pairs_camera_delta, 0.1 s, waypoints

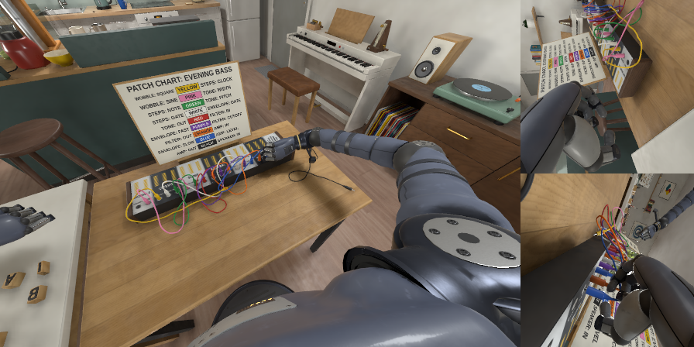R 16 -96 738, -76 -18 62, -57 64 -52, 7, tips 18 31 106, 18 64 108, 6 43 73, -10 40 65, -22 40 58. L -579 129 448, -38 -3 93, -84 42 -33, 11, tips 17 -28 106, 17 -65 108, 6 -44 74, -10 -40 66, -22 -40 60. Base. Camera 605, 0 -63 -78

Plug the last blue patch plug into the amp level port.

R: position x=-1 y=+1 z=+1 rotation rx=-0.2 ry=+0.5 rz=+0.0 grip=-7 thumb thumb_x=+0 thumb_y=+5 thumb_z=+0 index index_x=+1 index_y=-8 index_z=+0 middle middle_x=+0 middle_y=+0 middle_z=+2 ring ring_x=+0 ring_y=+0 ring_z=+0 little little_x=+1 little_y=-1 little_z=+2 | L: position x=+1 y=+0 z=+1 rotation rx=+0.2 ry=+0.2 rz=+0.3 grip=+1 thumb thumb_x=+0 thumb_y=+1 thumb_z=+0 index index_x=-1 index_y=+0 index_z=+0 middle middle_x=+0 middle_y=+0 middle_z=-1 ring ring_x=+0 ring_y=+0 ring_z=+0 little little_x=+0 little_y=+0 little_z=+0 | base forward=+0 left=+0 turn_left=+0.0
